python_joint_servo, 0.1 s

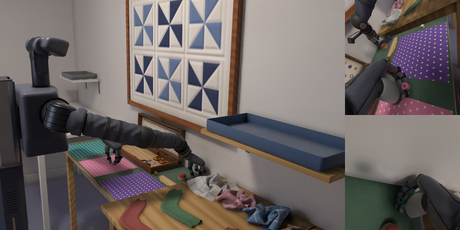R joints 72 20 -94 52 -135 56 -105, 730 -206 16, 1 0 -100, 91 -41 1, 13, tips 15 33 124, 23 61 125, 6 61 125, -10 43 56, -22 42 51. L joints 44 44 -70 130 40 -66 28, 384 51 74, 0 -1 -100, -61 79 0, 13, tips 15 -31 124, 24 -59 126, 6 -59 125, -10 -42 56, -22 -41 51. Torso joints 631. Base. Camera -215 -1473 705, 52 82 -23, 85 -53 1
right.servo_j([1.262, 0.357, -1.643, 0.910, -2.364, 0.979, -1.830])
right.gripper.move(0.013)
right.move_thumb(0.015, 0.033, 0.124)
right.move_index(0.023, 0.061, 0.125)
right.move_middle(0.006, 0.061, 0.125)
right.move_ring(-0.010, 0.043, 0.056)
right.move_little(-0.022, 0.042, 0.051)
left.servo_j([0.762, 0.768, -1.215, 2.273, 0.698, -1.144, 0.482])
left.gripper.move(0.013)
left.move_thumb(0.015, -0.031, 0.124)
left.move_index(0.024, -0.059, 0.126)
left.move_middle(0.006, -0.059, 0.125)
left.move_ring(-0.010, -0.042, 0.056)
left.move_little(-0.022, -0.041, 0.051)
torso.move(0.631)
base.move(0.000, 0.000, 0.000)

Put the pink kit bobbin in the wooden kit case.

right.gripper.move(0.000)
right.move_thumb(0.016, 0.043, 0.121)
right.move_index(0.022, 0.055, 0.124)
right.move_middle(0.006, 0.057, 0.124)
right.move_little(-0.021, 0.041, 0.051)
left.servo_j([0.790, 0.732, -1.183, 2.175, 0.718, -1.147, 0.492])
left.gripper.move(0.000)
left.move_thumb(0.016, -0.040, 0.122)
left.move_index(0.023, -0.054, 0.124)
left.move_middle(0.006, -0.056, 0.124)
left.move_ring(-0.011, -0.042, 0.056)
left.move_little(-0.021, -0.041, 0.052)
